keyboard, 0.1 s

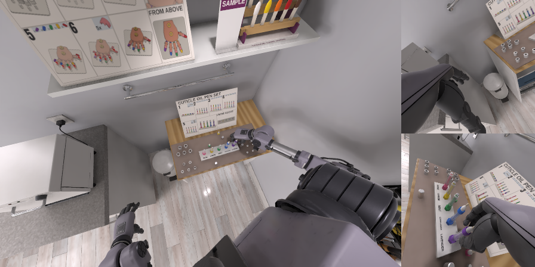R 241 843 311, 1 100 1, -92 1 40, 25, tips 15 27 125, 22 67 126, 5 67 126, -11 40 66, -27 37 59. L -290 731 -113, 0 100 0, 41 0 -91, 96, tips 15 12 123, 26 -105 124, 5 -106 125, -16 -106 122, -40 -102 103. Base. Camera 960, 0 92 40, 100 0 0

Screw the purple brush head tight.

R> r1 q11
